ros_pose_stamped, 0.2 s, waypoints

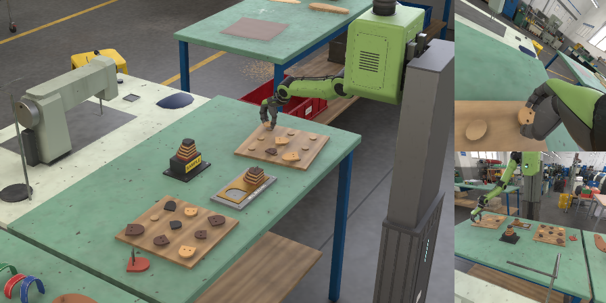R 599 -378 42, 1 0 -100, 87 -50 1, 34, tips 15 22 124, 24 70 125, 6 70 125, -10 43 56. Base. Camera -540 1754 1283, 46 -74 -49, -85 -53 -1
pose: {position: {x: 0.5990, y: -0.3777, z: 0.0417}, orientation: {x: 0.865, y: 0.502, z: 0.005, w: 0.005}}
gripper: {position: 0.0336}
thumb: {thumb_x: 0.0155, thumb_y: 0.0217, thumb_z: 0.1244}
index: {index_x: 0.0238, index_y: 0.0700, index_z: 0.1253}
middle: {middle_x: 0.0063, middle_y: 0.0705, middle_z: 0.1252}
ring: {ring_x: -0.0100, ring_y: 0.0426, ring_z: 0.0558}
base: {forward: 0.0000, left: 0.0000, turn_left: 0.000}

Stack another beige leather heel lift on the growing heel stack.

pose: {position: {x: 0.5830, y: -0.3911, z: 0.0616}, orientation: {x: 0.910, y: 0.413, z: 0.012, w: -0.034}}
gripper: {position: 0.0187}
thumb: {thumb_x: 0.0176, thumb_y: 0.0521, thumb_z: 0.1145}
index: {index_x: 0.0218, index_y: 0.0545, index_z: 0.1212}
middle: {middle_x: 0.0058, middle_y: 0.0548, middle_z: 0.1191}
ring: {ring_x: -0.0100, ring_y: 0.0418, ring_z: 0.0565}
